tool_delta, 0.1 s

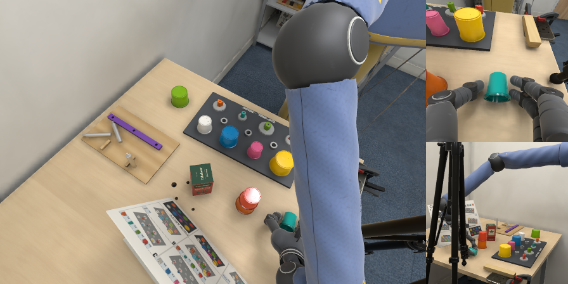R 301 751 134, 33 73 60, 88 -1 -47, 52, tips 0 -38 176, 15 36 178, -15 37 178. Base. Camera 783, 6 87 49, 100 -7 0

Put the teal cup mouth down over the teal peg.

R500500500500500500501t500499500i500500500m500500500 B500500500
